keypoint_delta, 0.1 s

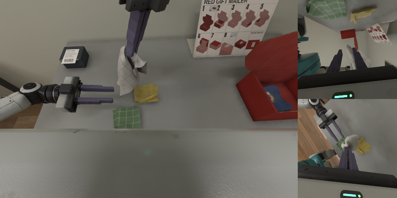R -48 231 279, -31 95 -6, 60 24 76, 2. L -150 401 232, 99 14 6, -6 0 100, 38. Base. Head 0 62. Camera 566, 0 88 47, 100 0 0

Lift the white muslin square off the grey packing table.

R500500500503502503497499496 L515502500500500506501500497 B500500500 E499500
